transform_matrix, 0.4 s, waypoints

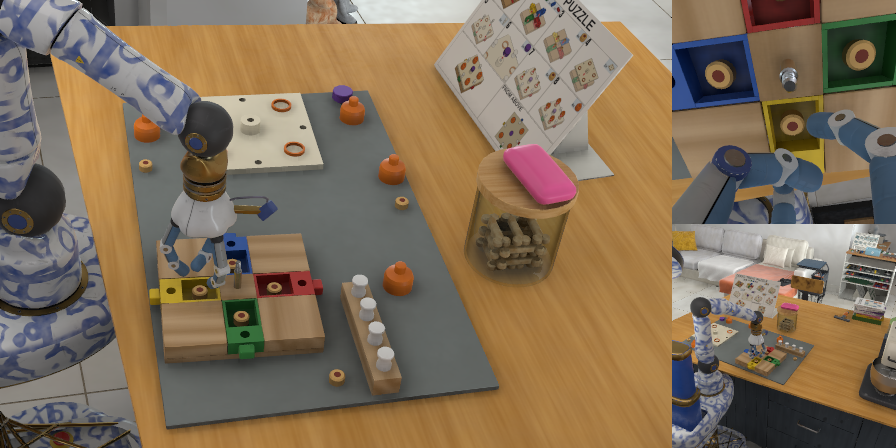R 292 -169 76, 0 0 -100, -71 -70 0, 34, tips 0 19 121, 25 14 146, -24 14 147. Base. Camera 17 -1304 1152, 30 71 -64, 94 -32 9
matrix: 0.701 -0.713 -0.002 0.292 -0.713 -0.701 0.001 -0.169 -0.002 0.000 -1.000 0.076; gripper: 0.034; thumb: 0.000 0.019 0.121; index: 0.025 0.014 0.146; middle: -0.024 0.014 0.147
base: 0.000 0.000 0.000

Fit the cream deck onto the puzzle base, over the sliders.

matrix: 0.779 -0.627 0.000 0.309 -0.627 -0.779 0.000 -0.132 0.000 0.000 -1.000 0.110; gripper: 0.052; thumb: 0.000 -0.033 0.145; index: 0.032 0.019 0.147; middle: -0.032 0.019 0.146
